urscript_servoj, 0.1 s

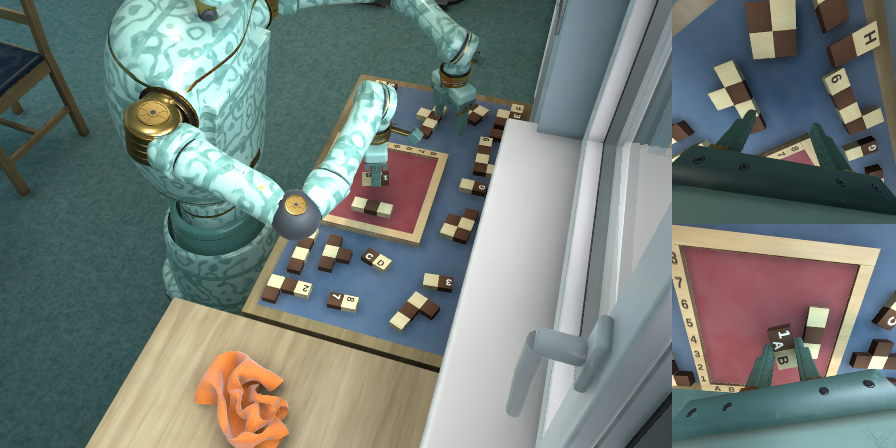R joints 88 15 -77 101 121 -126 -71, 471 -18 75, 1 0 -100, 31 -95 0, 28. L joints 97 37 -86 85 119 -108 130, 585 214 64, 0 0 -100, 74 -67 0, 75. Torso joints 214. Base. Camera 756 -946 1100, -25 58 -78, 94 33 -5
servoj([1.5430, 0.2687, -1.3462, 1.7653, 2.1048, -2.1949, -1.2438]) # right
rq_move(190) # right
servoj([1.6845, 0.6544, -1.4932, 1.4915, 2.0753, -1.8921, 2.2771]) # left
rq_move(81) # left
set_torso([0.214])
set_base([0.000, 0.000, 0.0000])

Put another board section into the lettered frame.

servoj([1.5005, 0.1515, -1.3456, 1.8024, 2.1101, -2.2592, -1.5262]) # right
rq_move(254) # right
servoj([1.6769, 0.7049, -1.4830, 1.3626, 2.0671, -1.8740, 2.2548]) # left
set_base([0.000, 0.000, -0.0001])
